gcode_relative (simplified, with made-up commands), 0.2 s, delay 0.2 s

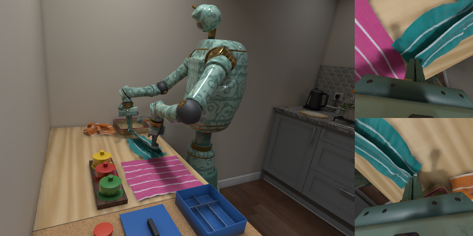R 443 -94 86, -15 12 -98, 98 -14 -16, 2. L 300 122 76, 3 -24 -97, -29 -93 22, 2. Base. Camera 351 1169 537, -15 -95 -28, -99 12 10

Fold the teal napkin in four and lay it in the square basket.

T1 G91 G1 X10.7 Y6.0 Z-14.1 A-0.1 B1.2 C-2.2 S5.1
T2 G91 G1 X8.8 Y5.3 Z-12.2 A-1.3 B1.3 C4.4 S0.0
